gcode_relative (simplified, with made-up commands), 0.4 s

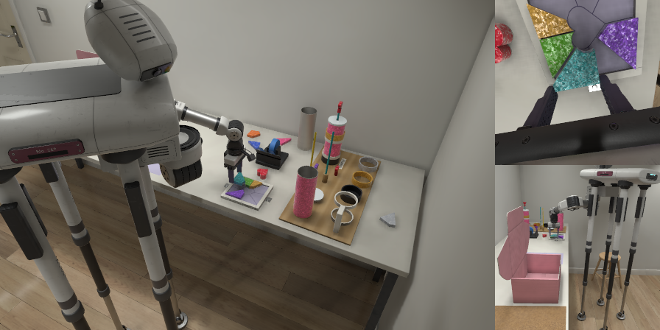R 475 265 51, -1 0 -100, -66 -75 0, 63. Base. Camera 195 -863 1003, 22 76 -61, 96 -28 0

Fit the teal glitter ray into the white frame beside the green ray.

G91 G1 X0.0 Y-0.1 Z-4.4 A-0.3 B-0.2 C-0.3 S57.5
